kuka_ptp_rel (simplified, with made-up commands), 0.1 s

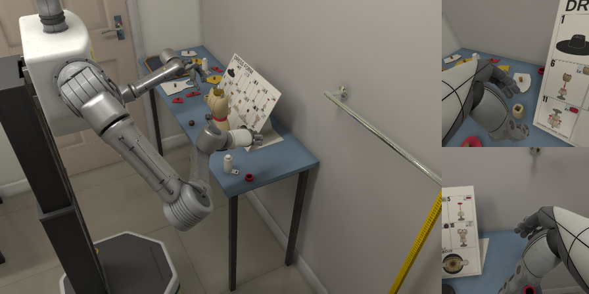R joints 25 47 -65 112 -18 -51 127, 593 -122 989, 34 55 -76, 92 -36 15, 100, tips 9 -7 134, 24 109 135, 7 109 135, -11 110 131. L joints 10 13 7 95 -1 -63 55, 642 426 937, 33 -27 -90, -66 -75 -2, 57, tips 13 -14 134, 25 -88 136, 7 -88 136, -11 -44 71. Torso joints 911. Base. Camera 45 -1137 1916, 31 70 -64, 91 -42 -1

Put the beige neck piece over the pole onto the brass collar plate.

L: PTP_REL {A1 0.86, A2 -0.10, A3 1.65, A4 -3.82, A5 -0.86, A6 2.71, A7 1.72}
L: GRIP(56.7)
